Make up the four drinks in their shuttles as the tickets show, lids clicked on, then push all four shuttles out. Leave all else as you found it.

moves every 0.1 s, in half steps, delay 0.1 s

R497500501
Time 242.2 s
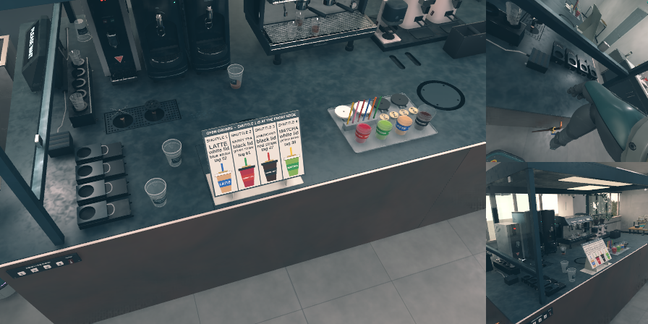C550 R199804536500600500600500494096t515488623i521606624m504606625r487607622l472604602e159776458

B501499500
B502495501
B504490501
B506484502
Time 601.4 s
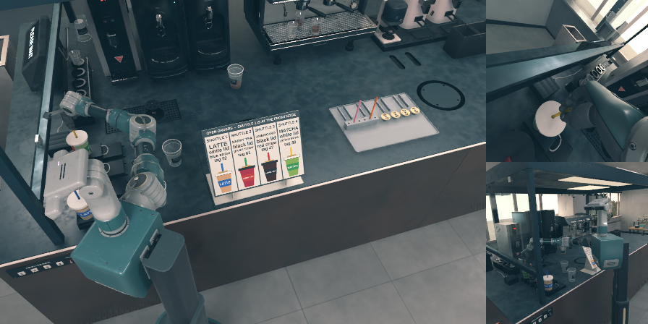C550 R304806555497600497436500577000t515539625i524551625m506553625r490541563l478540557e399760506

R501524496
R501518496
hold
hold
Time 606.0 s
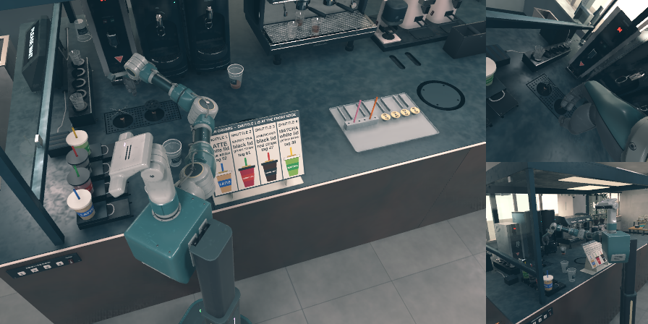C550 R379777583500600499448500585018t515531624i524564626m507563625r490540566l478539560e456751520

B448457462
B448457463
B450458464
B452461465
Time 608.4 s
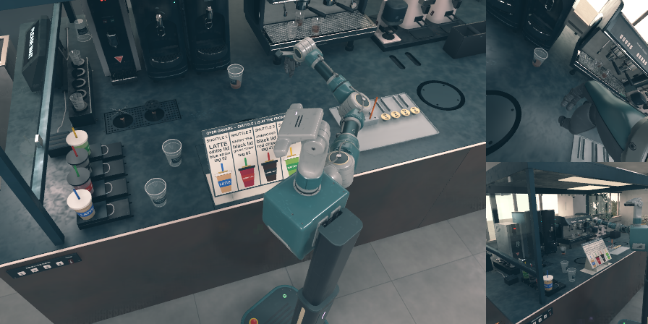C550 R551777616500600499483501599018t515531624i524564626m507563625r490540566l478539560e600751526

B482455472
B481454472
B481454472
B482454471
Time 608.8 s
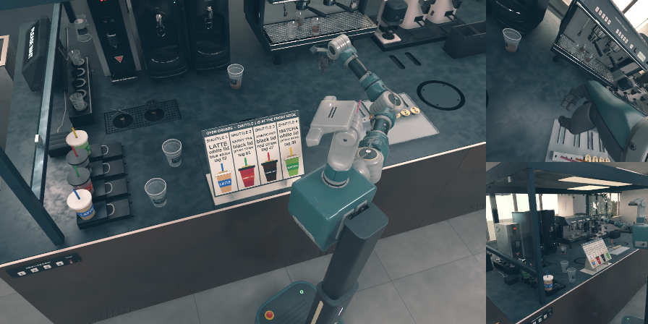C550 R589777621500600499492501600018t515531624i524564626m507563625r490540566l478539560e630751527

B482455472
B482456473
B483458474
B484460475
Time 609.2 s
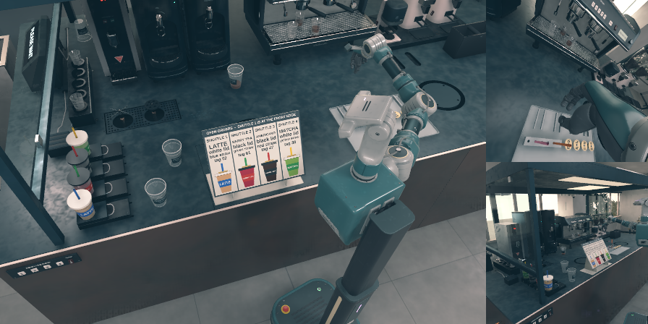C550 R627777623500600499500501600018t515531624i524564626m507563625r490540566l478539560e660751526

B485463477
B486466479
B488470481
B490473483
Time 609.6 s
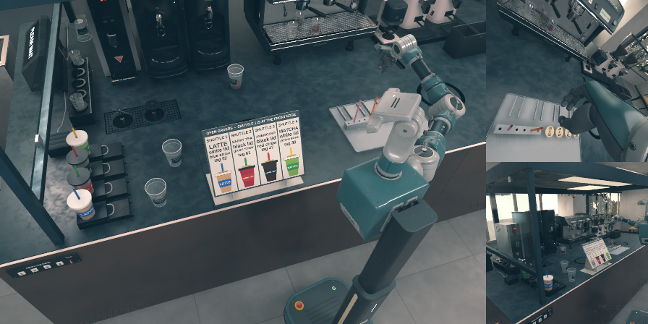C550 R658777621500600499507501600018t515531624i524564626m507563625r490540566l478539560e685751523

B491477486
B493482489
B495487492
B497491494
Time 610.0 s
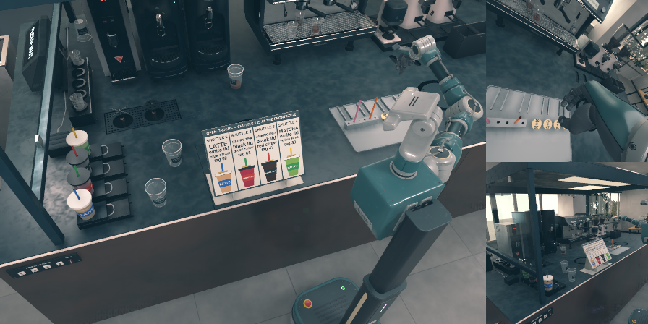C550 R676777620500600500511501599018t515531624i524564626m507563625r490540566l478539560e700751520

hold
hold
hold
hold
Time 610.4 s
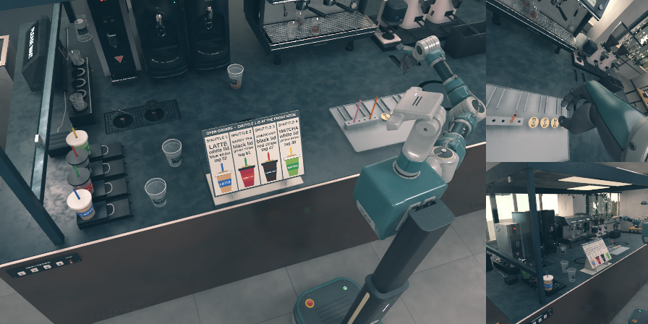C550 R679777620500600500512501599018t515531624i524564626m507563625r490540566l478539560e703751520

hold
hold
R499498496
hold
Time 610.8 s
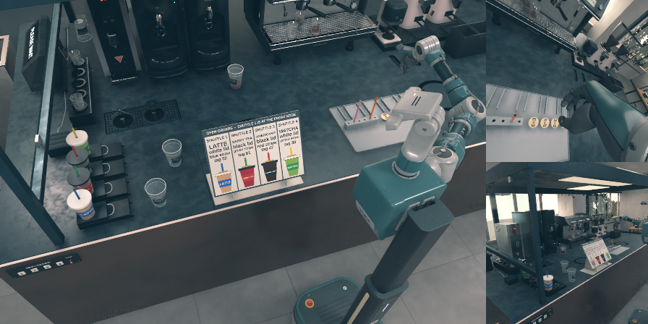C550 R679777620500600500512500599018t515531624i524564626m507563625r490540566l478539560e704751520

hold
R499524497t500495500i500504500m500504500
R502552501502502501500t500490500i500509500m500510500
R503576503503504499500t500485500i500514500m500515500
